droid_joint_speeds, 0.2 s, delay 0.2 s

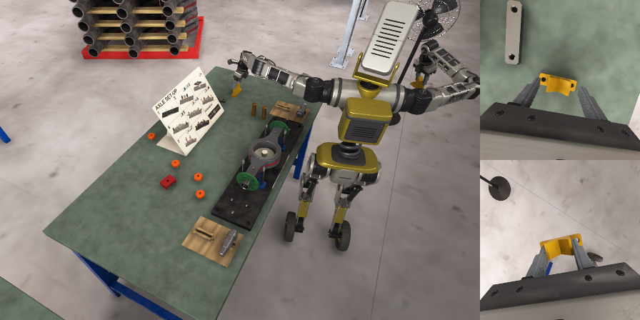R joints 92 64 -80 100 -105 103 93, 466 -385 1045, 14 -26 -96, -87 -49 0, 44. L joints 92 63 -119 46 -85 62 60, 467 655 892, 8 29 -96, 96 -26 0, 74. Torso joints 426. Base. Camera -1114 345 1933, 66 12 -74, 18 -98 1

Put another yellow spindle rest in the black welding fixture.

[0.00, 0.00, 0.00, 0.00, 0.00, 0.00, 0.00, 0.69, -0.06, -0.02, 0.00, -0.03, 0.02, -0.05, 0.00, 0.33, 0.000, 0.000, 0.000, 0.00]
